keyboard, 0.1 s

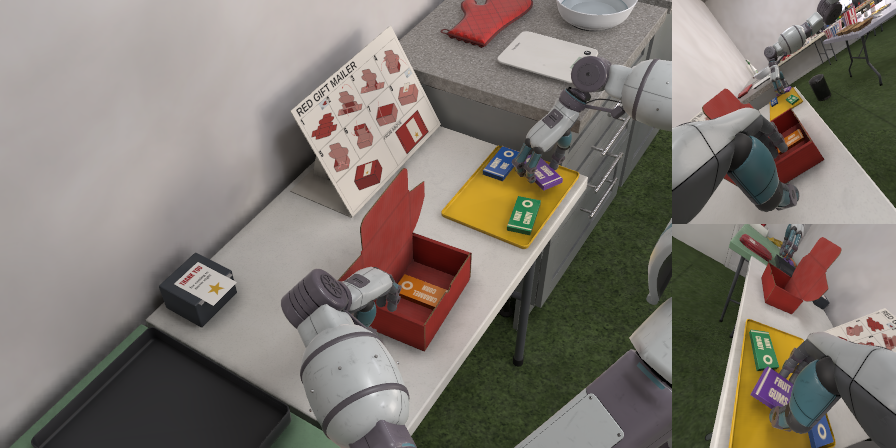R 389 1276 1472, -4 100 7, -89 0 -46, 50, tips 21 22 153, 30 92 155, 6 91 155. L -17 1193 972, 9 98 15, -52 17 -84, 59, tips 21 -18 153, 30 -98 154, 6 -98 155. Base. Camera 1338, -6 69 72, 100 8 0

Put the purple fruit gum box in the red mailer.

R> a6 r3 s6 q1 x15
